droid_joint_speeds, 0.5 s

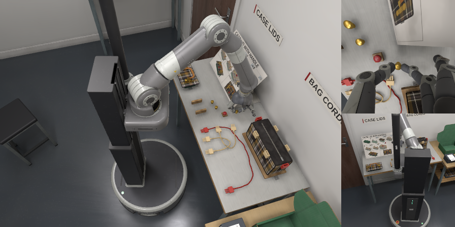R joints -29 53 -14 101 15 33 -10, 578 168 882, 0 0 -100, 100 3 0, 13, tips 0 -19 176, 30 98 175, 0 17 177, -30 99 175. Torso joints 899. Base. Camera 189 -691 2164, -1 54 -84, 100 1 -1

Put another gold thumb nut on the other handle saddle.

[-0.01, -0.07, 0.01, 0.11, 0.00, -0.05, -0.01, 1.00, 0.000, 0.000, 0.000, 0.000, -0.005, 0.002, 0.000, 0.000, 0.000, 0.000, 0.000, 0.000, 0.000, 0.000, 0.000, 0.000]
